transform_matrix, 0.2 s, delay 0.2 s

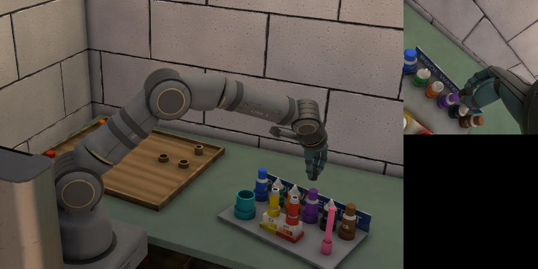R 465 -408 1017, 0 1 -100, 97 -25 0, 16, tips 12 24 104, 20 52 105, 6 52 105. Base. Camera -744 -634 1692, 82 36 -44, 41 -91 2
matrix: 0.255 0.967 -0.001 0.465 0.967 -0.255 0.006 -0.408 0.006 -0.003 -1.000 1.017; gripper: 0.016; thumb: 0.012 0.024 0.104; index: 0.020 0.052 0.105; middle: 0.006 0.052 0.105
base: 0.000 0.000 0.000

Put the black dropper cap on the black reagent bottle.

matrix: 0.288 0.958 0.003 0.454 0.958 -0.288 -0.005 -0.463 -0.004 0.004 -1.000 0.988; gripper: 0.001; thumb: 0.012 0.033 0.102; index: 0.019 0.049 0.104; middle: 0.005 0.046 0.103
